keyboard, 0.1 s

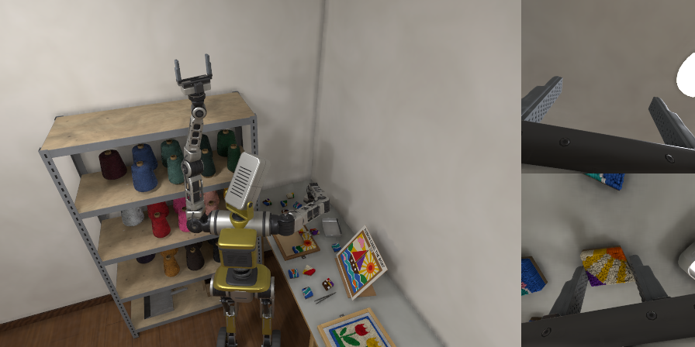R 310 1444 1587, 1 100 0, 77 -1 -64, 54. L -264 318 1199, 4 -100 -9, -85 1 -52, 110. Base. Camera 1473, -2 58 82, 100 3 0

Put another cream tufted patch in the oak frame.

R> a2 r12 s4 e1 x5
